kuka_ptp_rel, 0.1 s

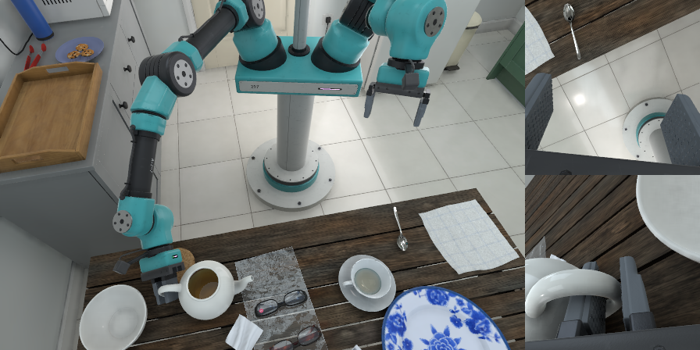R joints 13 73 43 79 22 101, 941 -293 52, 87 33 -38, 11 -86 -50, 16. L joints -14 16 125 -55 28 -144, 576 204 325, 43 -3 -90, -33 -94 -13, 94. Camera 1098 -24 817, -57 -8 -82, -9 100 -3

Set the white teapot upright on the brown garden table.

R: PTP_REL {A1 -0.27, A2 -0.73, A3 0.55, A4 -0.58, A5 -0.11, A6 0.95}
R: GRIP(0.4)
